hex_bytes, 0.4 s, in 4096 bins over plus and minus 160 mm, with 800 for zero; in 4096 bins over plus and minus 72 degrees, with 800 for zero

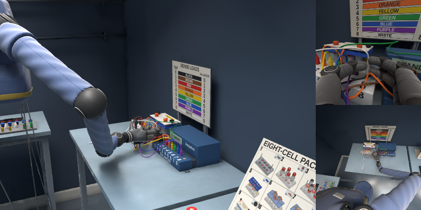R -22 601 1744, 76 6 64, 64 1 -77, 2, tips 0 -14 160, 15 9 161, -15 12 161. Base. Camera 690, -1 25 97, 100 2 0

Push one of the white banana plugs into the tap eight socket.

7D0800807800800800FFF80073C8538008C48468008B9843800800800
